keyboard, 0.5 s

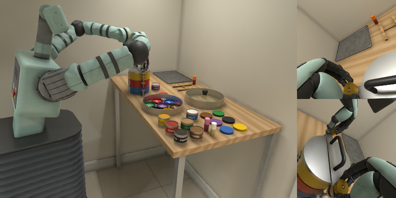R -17 334 1248, 1 100 0, 40 -1 92, 21, tips 12 23 104, 20 57 105, 5 56 105. L -74 333 1395, 0 100 -2, -56 -1 -83, 22, tips 13 -22 104, 20 -56 105, 5 -57 105. Base. Camera 503, 1 38 92, 100 -3 0

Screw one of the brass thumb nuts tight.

R> a1 w1 e48 x15 thumb 2 6 -3 index 0 -3 -1 middle 0 -2 -1 L> a1 r1 e48 l1 x15 thumb 1 -8 -3 index 0 4 -1 middle 0 3 -2
